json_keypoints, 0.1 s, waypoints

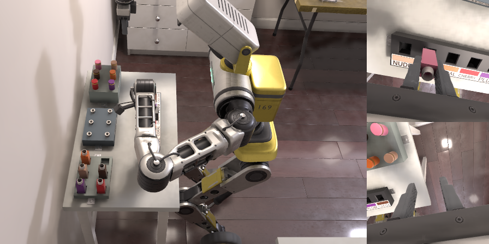R 424 -342 205, 0 0 -100, 0 -100 0, 40. L 331 106 105, 0 0 -100, 0 -100 0, 23. Base. Camera 301 938 1153, -8 -64 -76, -100 3 8
{"right": {"points": [423.6, -342.4, 325.0, 423.6, -312.3, 205.0, 423.6, -372.6, 205.0]}, "left": {"points": [330.4, 105.4, 224.6, 330.7, 84.1, 104.6, 330.8, 127.0, 104.6]}, "base": [0.0, 0.0, 0.000]}

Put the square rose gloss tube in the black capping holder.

{"right": {"points": [423.2, -341.8, 325.7, 423.2, -311.6, 205.7, 423.2, -371.9, 205.7]}, "left": {"points": [323.7, 102.6, 218.8, 324.3, 83.1, 98.8, 324.2, 121.2, 98.7]}}
